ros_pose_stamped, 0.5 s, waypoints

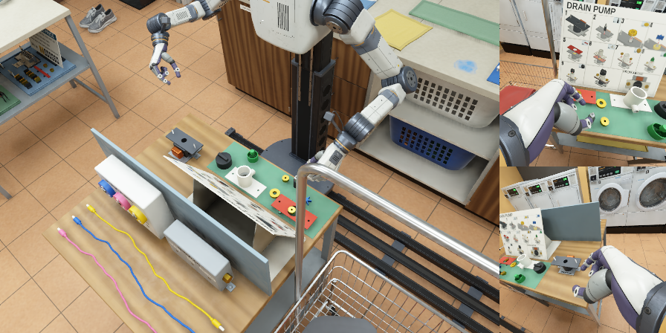R 433 -270 187, 0 74 -67, 100 0 0, 21, tips 15 22 124, 15 72 125, 6 43 75, -10 40 67, -21 39 60. L 428 352 95, 27 -61 -75, -91 -40 0, 17, tips 15 -25 124, 16 -69 126, 6 -43 74, -10 -40 66, -21 -39 60. Base. Camera 1075 786 1146, -41 -45 -79, -65 75 -8
right_pose: {position: {x: 0.4327, y: -0.2699, z: 0.1873}, orientation: {x: -0.646, y: -0.646, z: -0.289, w: 0.286}}
right_gripper: {position: 0.0213}
right_thumb: {thumb_x: 0.0151, thumb_y: 0.0216, thumb_z: 0.1240}
right_index: {index_x: 0.0154, index_y: 0.0724, index_z: 0.1249}
right_middle: {middle_x: 0.0062, middle_y: 0.0434, middle_z: 0.0745}
right_ring: {ring_x: -0.0098, ring_y: 0.0402, ring_z: 0.0666}
right_little: {little_x: -0.0215, little_y: 0.0391, little_z: 0.0599}
left_pose: {position: {x: 0.4284, y: 0.3519, z: 0.0953}, orientation: {x: 0.783, y: -0.510, z: 0.299, w: 0.194}}
left_gripper: {position: 0.0168}
left_thumb: {thumb_x: 0.0151, thumb_y: -0.0246, thumb_z: 0.1243}
left_index: {index_x: 0.0155, index_y: -0.0693, index_z: 0.1255}
left_middle: {middle_x: 0.0064, middle_y: -0.0435, middle_z: 0.0740}
left_ring: {ring_x: -0.0098, ring_y: -0.0402, ring_z: 0.0657}
left_little: {little_x: -0.0212, little_y: -0.0394, little_z: 0.0597}
base: {forward: 0.0000, left: 0.0000, turn_left: 0.000}

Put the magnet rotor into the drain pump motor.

right_pose: {position: {x: 0.4328, y: -0.2699, z: 0.1873}, orientation: {x: -0.646, y: -0.646, z: -0.289, w: 0.286}}
right_gripper: {position: 0.0216}
right_thumb: {thumb_x: 0.0152, thumb_y: 0.0213, thumb_z: 0.1240}
right_index: {index_x: 0.0152, index_y: 0.0726, index_z: 0.1249}
right_middle: {middle_x: 0.0061, middle_y: 0.0436, middle_z: 0.0740}
right_ring: {ring_x: -0.0099, ring_y: 0.0404, ring_z: 0.0661}
right_little: {little_x: -0.0213, little_y: 0.0391, little_z: 0.0600}
left_pose: {position: {x: 0.4402, y: 0.3285, z: 0.0516}, orientation: {x: 0.785, y: -0.505, z: 0.300, w: 0.196}}
left_gripper: {position: 0.0170}
left_thumb: {thumb_x: 0.0151, thumb_y: -0.0243, thumb_z: 0.1245}
left_index: {index_x: 0.0154, index_y: -0.0696, index_z: 0.1255}
left_middle: {middle_x: 0.0063, middle_y: -0.0431, middle_z: 0.0740}
left_ring: {ring_x: -0.0099, ring_y: -0.0402, ring_z: 0.0653}
left_little: {little_x: -0.0210, little_y: -0.0394, little_z: 0.0592}
